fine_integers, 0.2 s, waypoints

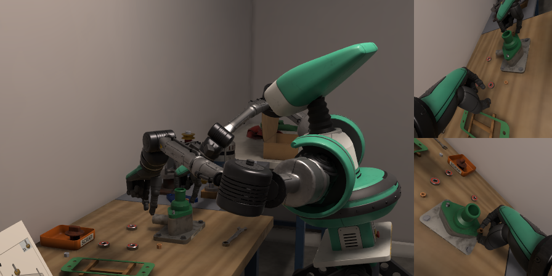R 486 -53 89, -3 0 -100, 99 14 -3, 5, tips 14 32 124, 16 61 125, 6 44 67, -9 40 59, -21 40 54. L 493 215 137, 1 0 -100, -71 70 -1, 15, tips 15 -26 124, 15 -68 126, 6 -44 74, -10 -40 66, -21 -39 59. Base. Camera -102 1554 575, 31 -94 -17, -95 -31 1
48584,-5293,8897,-20485,-23497,230,546,1368,3194,12379,1644,6061,12479,637,4419,6689,-937,4036,5944,-2134,3981,5370,49276,21543,13687,-12085,28911,-34,1475,1514,-2598,12407,1539,-6790,12557,623,-4355,7405,-1025,-4039,6575,-2124,-3878,5936,0,0,0

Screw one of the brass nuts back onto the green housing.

48567,-5196,8958,-14913,-27379,11,443,1361,3229,12370,1618,5923,12435,632,4413,6658,-940,4039,5944,-2113,3979,5380,49280,21541,13692,-12084,28906,-17,1453,1530,-2593,12404,1526,-6675,12498,603,-4307,7422,-1036,-4052,6576,-2094,-3898,5987,-6,4,0
